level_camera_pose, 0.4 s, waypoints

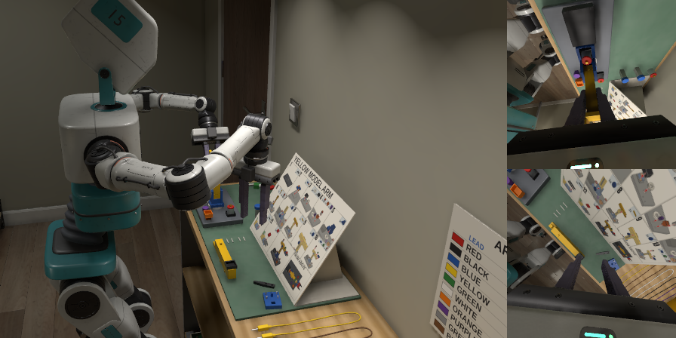R 19 700 1268, 0 100 0, 84 0 -54, 50. L -110 754 1657, 18 77 -62, 96 0 29, 24. Base. Camera 1706, 1 40 91, 100 -3 0
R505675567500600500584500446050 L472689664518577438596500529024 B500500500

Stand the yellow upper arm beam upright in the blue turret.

L472691664518577438596500529012
